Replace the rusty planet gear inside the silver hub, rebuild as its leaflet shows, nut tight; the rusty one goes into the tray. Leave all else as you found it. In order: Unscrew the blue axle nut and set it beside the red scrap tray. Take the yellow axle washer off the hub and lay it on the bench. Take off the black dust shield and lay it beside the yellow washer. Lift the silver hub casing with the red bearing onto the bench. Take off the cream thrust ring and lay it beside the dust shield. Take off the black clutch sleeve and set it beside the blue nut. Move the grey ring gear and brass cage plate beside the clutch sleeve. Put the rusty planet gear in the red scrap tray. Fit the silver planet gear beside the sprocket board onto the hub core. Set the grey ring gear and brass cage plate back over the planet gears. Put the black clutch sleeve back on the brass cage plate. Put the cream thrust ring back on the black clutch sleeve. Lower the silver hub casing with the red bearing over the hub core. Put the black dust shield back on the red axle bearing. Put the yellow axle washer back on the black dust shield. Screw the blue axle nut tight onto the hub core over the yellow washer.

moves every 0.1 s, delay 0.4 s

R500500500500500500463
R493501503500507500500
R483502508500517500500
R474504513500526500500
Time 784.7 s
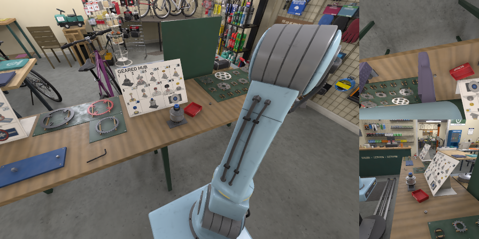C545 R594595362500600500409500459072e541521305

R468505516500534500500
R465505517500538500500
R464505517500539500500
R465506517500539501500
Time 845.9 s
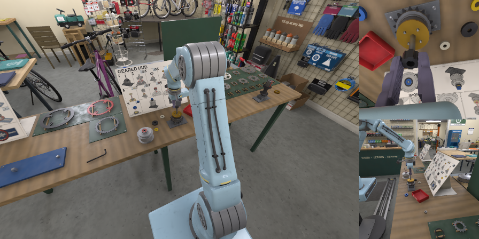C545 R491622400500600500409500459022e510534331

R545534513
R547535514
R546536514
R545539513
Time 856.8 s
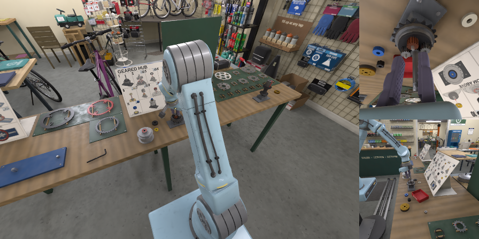C545 R489634398508597521406500535021e501533326

R500512500
R500508500
hold
hold
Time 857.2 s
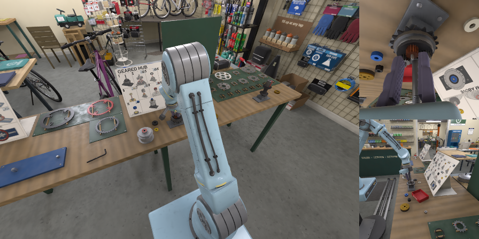C545 R489638398508597521406500535021e500534328

hold
R501500500500500500479
R502500499
hold
R500500500
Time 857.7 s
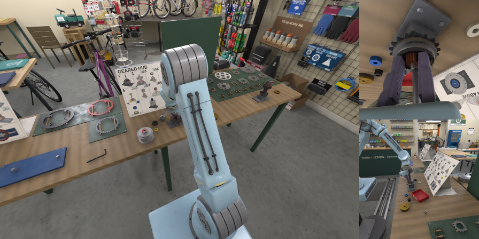C545 R489641398508597521406500535021e499536329

hold
R500498500
R500489500
R500478500
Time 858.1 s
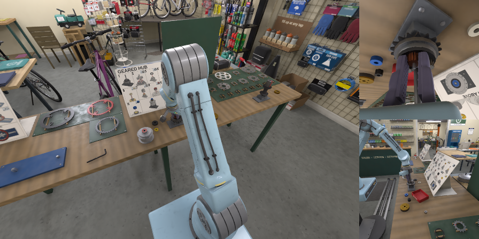C545 R490641398508597521406500535015e500536329

R500465500
R500456500
R500451501
R501452502500499500500
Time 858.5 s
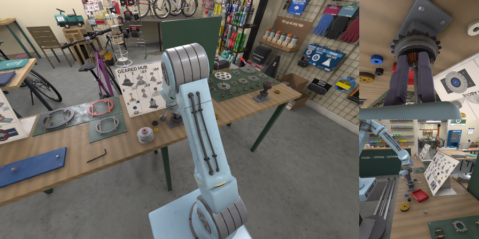C545 R490639398508597521406500535014e500535328

R506465508500497500500
R513482515500494500500
R522501525500491500500
R529514532500488500500
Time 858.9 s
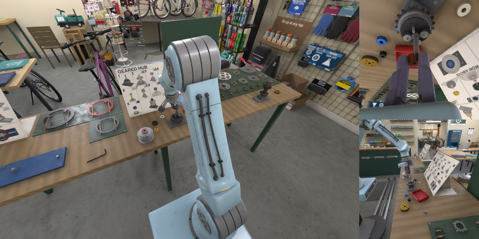C545 R490618398508597522406500534014e505528318

R534522537500486500500
R534524538501486500500
R532530535501487500500
R529537531500488500500
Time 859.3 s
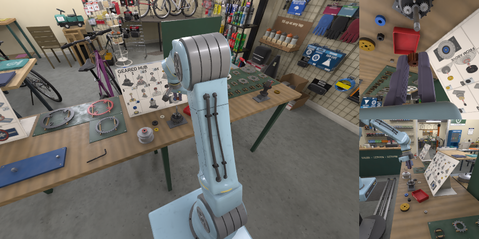C545 R495611404506597522404500526014e509528321

R522544524500491500500
R515547516501494500500
R507541508
R503530503
